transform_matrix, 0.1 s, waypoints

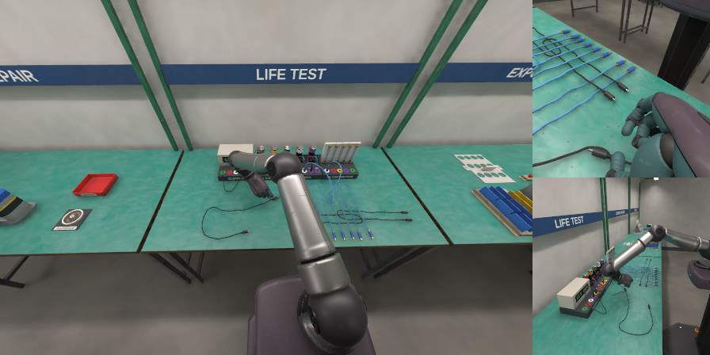R 571 117 71, 20 -45 -87, -91 -41 1, 11, tips 18 29 107, 17 66 108, 6 44 74, -10 40 66, -22 39 59. Base. Camera 23 153 785, 67 -2 -74, -3 -100 0
matrix: 0.360 -0.912 0.196 0.571 -0.795 -0.410 -0.447 0.117 0.488 0.006 -0.873 0.071; gripper: 0.011; thumb: 0.018 0.029 0.107; index: 0.017 0.066 0.108; middle: 0.006 0.044 0.074; ring: -0.010 0.040 0.066; little: -0.022 0.039 0.059
base: 0.000 0.000 0.000

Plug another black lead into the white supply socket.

matrix: 0.356 -0.912 0.205 0.572 -0.796 -0.410 -0.445 0.117 0.489 -0.005 -0.872 0.052; gripper: 0.012; thumb: 0.017 0.028 0.106; middle: 0.006 0.044 0.073; ring: -0.010 0.039 0.064; little: -0.021 0.039 0.059
